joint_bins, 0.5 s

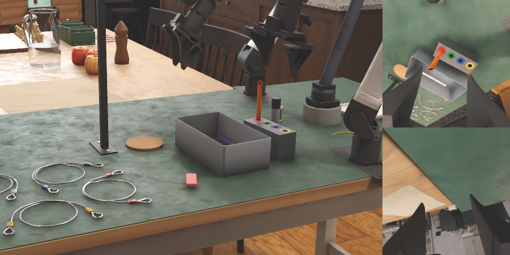R joints -2 -34 137 38 86 1, 303 -296 108, 63 5 -78, 0 100 6, 75. L joints 41 -20 105 82 95 69, 202 143 189, 22 -8 -97, -46 87 -18, 75. Camera 858 1437 505, -31 -90 -31, -95 32 2

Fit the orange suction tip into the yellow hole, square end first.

128 128 128 128 128 128 255 158 149 137 122 153 101 255
